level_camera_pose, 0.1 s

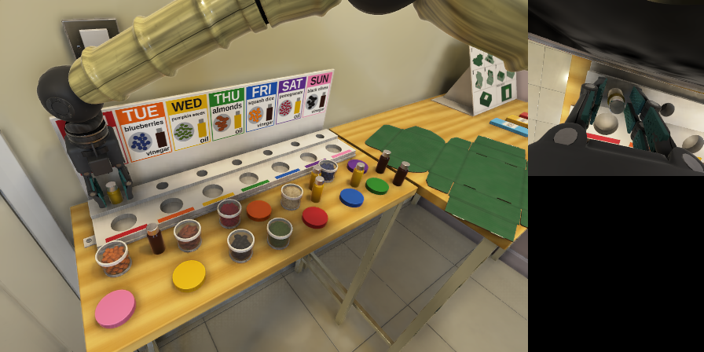R -314 408 446, -7 99 12, 84 -1 54, 42. Base. Camera 1328, 3 62 79, 100 -5 0
R422602362493599512584499554042 B500500500

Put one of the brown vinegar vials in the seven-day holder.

R422596361493599512584500554042
